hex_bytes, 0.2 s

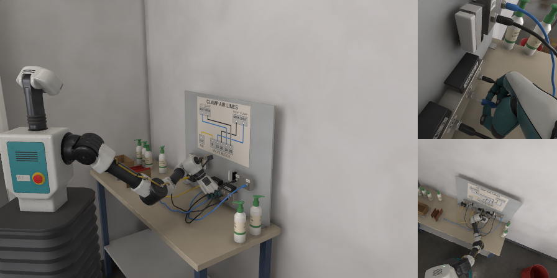R 37 738 1620, 26 88 40, 60 18 -78, 0, tips 16 35 106, 19 55 108, 6 45 63, -10 43 56, -22 42 51. Base. Camera 809, 0 26 97, 100 0 0

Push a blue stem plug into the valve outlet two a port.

7BF86E8287538267EDFFF7FA7C88197F781481C800800800800800800800800800800800800
